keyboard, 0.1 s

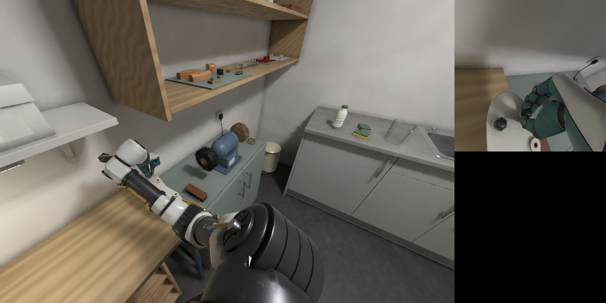R -349 512 522, -1 100 0, -19 0 98, 9, tips 15 33 124, 23 56 125, 6 58 126, -10 40 61, -21 40 55. Base. Camera 1535, 0 60 80, 100 -1 0

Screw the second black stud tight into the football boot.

> d1 e11 x9 little 0 1 -1
